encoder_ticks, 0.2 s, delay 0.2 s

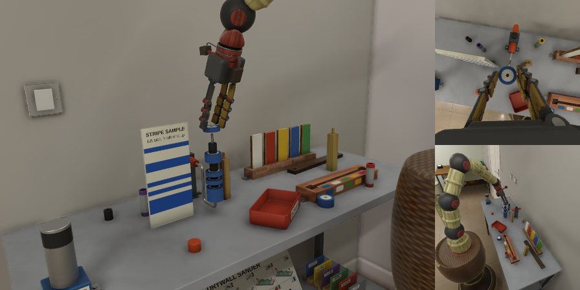R joints -33 12 18 101 -20 32 -136, 586 299 270, 37 2 -93, 8 -100 1, 46. Torso joints 296. Camera -116 905 442, 72 -64 -25, -67 -74 -4
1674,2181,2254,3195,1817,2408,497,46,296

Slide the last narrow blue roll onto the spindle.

1675,2184,2255,3194,1818,2406,492,41,296
